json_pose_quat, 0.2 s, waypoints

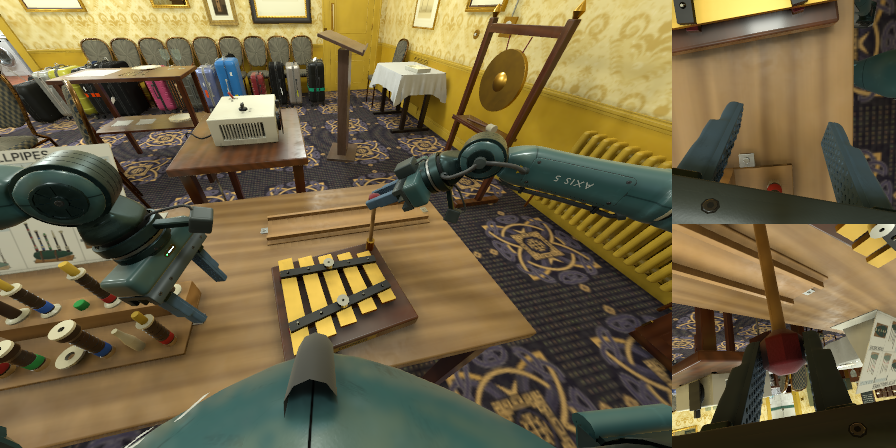R 501 -123 205, 39 65 -66, -87 50 -1, 29. L 310 184 176, -3 -26 -97, -99 16 -1, 60. Base. Camera 112 -6 503, 73 -6 -69, -8 -100 0
{"right": {"position": [0.501, -0.123, 0.205], "rotation": [0.363, -0.457, 0.787, 0.202], "gripper": 0.029}, "left": {"position": [0.310, 0.184, 0.176], "rotation": [0.096, 0.642, -0.756, 0.088], "gripper": 0.060}, "base": [0.000, 0.000, 0.000]}

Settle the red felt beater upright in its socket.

{"right": {"position": [0.502, -0.127, 0.205], "rotation": [0.367, -0.454, 0.785, 0.208], "gripper": 0.028}}
